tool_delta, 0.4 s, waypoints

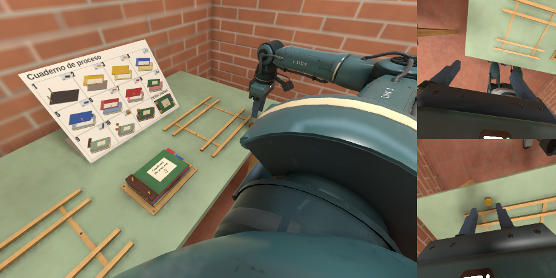R 186 386 570, 0 100 0, -58 0 -81, 41. L -390 143 -149, 0 100 0, 59 0 81, 110. Base. Head -54 43. Camera 465, 0 68 73, 100 0 0

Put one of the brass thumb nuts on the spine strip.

R492503566500500500497 L500500500
